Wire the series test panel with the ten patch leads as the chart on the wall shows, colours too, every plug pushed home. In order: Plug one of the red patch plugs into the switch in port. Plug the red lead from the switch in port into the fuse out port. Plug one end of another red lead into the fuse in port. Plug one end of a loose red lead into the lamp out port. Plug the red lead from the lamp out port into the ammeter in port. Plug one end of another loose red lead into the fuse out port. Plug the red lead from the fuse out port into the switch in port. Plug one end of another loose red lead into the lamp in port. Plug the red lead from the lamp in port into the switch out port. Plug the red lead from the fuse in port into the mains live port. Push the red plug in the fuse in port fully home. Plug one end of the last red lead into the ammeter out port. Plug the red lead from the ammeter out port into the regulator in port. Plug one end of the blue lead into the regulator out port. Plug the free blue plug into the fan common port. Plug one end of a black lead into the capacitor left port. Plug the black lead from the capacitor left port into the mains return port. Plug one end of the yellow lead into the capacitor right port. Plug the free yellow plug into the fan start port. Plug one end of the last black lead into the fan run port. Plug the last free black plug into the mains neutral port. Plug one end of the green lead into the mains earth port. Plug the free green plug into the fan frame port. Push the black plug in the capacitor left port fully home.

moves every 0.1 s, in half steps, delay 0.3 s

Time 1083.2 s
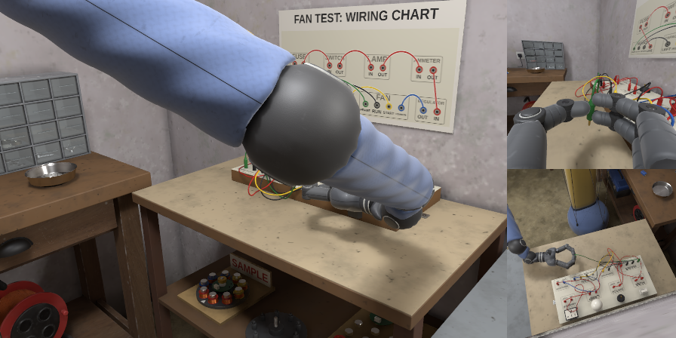C519 R536600507450507587587502550002t500486658i515510660m485512660e510530352

R501486541492556491500
R502486543491558492500
R503488544492560496500
R503490544494562500500
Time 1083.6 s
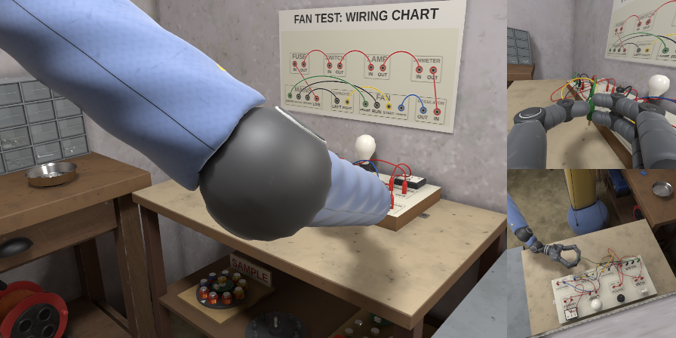C519 R537598515483511598598493518002t500486658i515510660m485512660e501538340

R502492543497564500500e432586537
R502496543500564500500e429590562
R505502543504564502500e441584589
R505508543511564501500e454570617
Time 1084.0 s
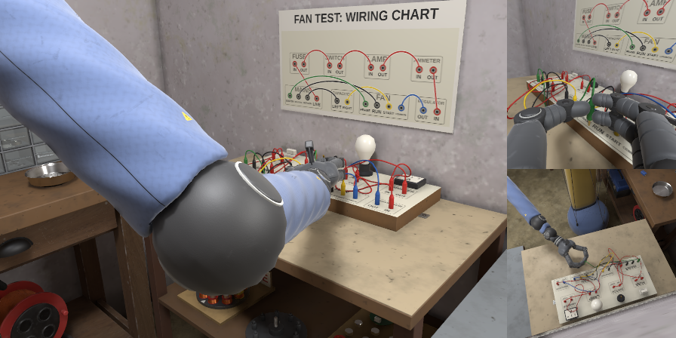C519 R539596524520517596598491481002t500486658i515510660m485512660e492548340

R502514540516556500500e448566625
R499520533514544498500e430568616
R497524521510532499500e430560590
R497524513507522499500e439546564
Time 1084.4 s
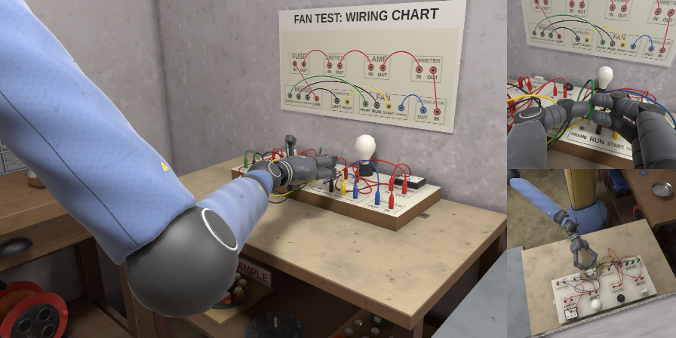C519 R543597534565513575576495435002t500486658i515510660m485512660e478568365

R497520505504512499500e458528540
R496514501
R497506500
R498502501
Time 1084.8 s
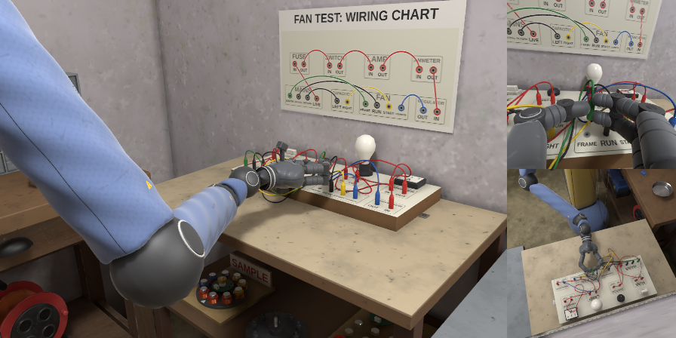C519 R544602539578508562562499422002t500486658i515510660m485512660e466577378

hold
hold
hold
Re493504504
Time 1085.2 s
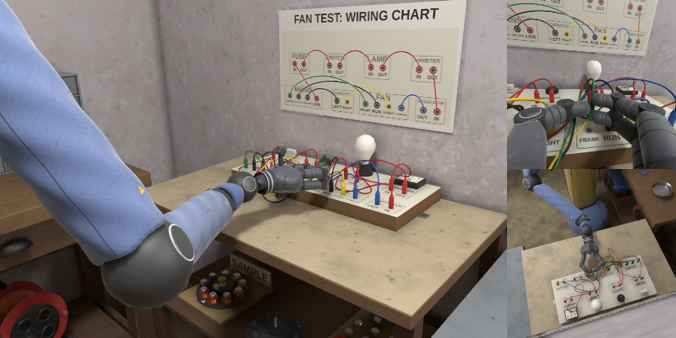C519 R544604539579508561561500421002t500486658i515510660m485512660e465578379

Re470516504
Re450526506
Re444530508
Re442530509
